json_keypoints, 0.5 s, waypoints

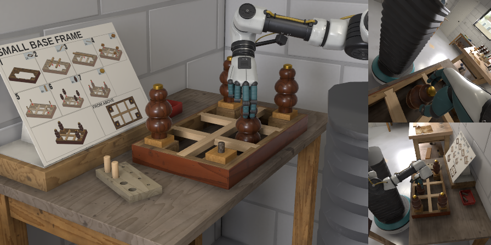R 346 -397 118, 0 0 -100, -17 98 0, 58, tips 15 10 124, 24 83 125, 6 83 126, -10 41 63, -22 40 57. Base. Camera 178 949 566, 23 -91 -34, -97 -24 -1
{"arm": {"points": [346.3, -397.4, 238.0, 352.9, -435.6, 117.9, 339.3, -358.4, 118.1], "thumb": [15.2, 9.9, 124.3], "index": [23.6, 83.0, 125.3], "middle": [6.2, 83.4, 125.5], "ring": [-9.8, 41.0, 63.1], "little": [-22.0, 40.0, 56.9]}, "base": [0.0, 0.0, 0.000]}

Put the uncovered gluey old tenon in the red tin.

{"arm": {"points": [347.1, -393.0, 276.5, 350.9, -419.6, 156.4, 343.1, -365.6, 156.6], "thumb": [15.3, 20.3, 124.4], "index": [23.4, 73.1, 125.3], "middle": [6.2, 73.3, 125.6], "ring": [-9.8, 40.5, 65.6], "little": [-21.3, 39.3, 58.6]}, "base": [-0.1, 0.0, 0.000]}
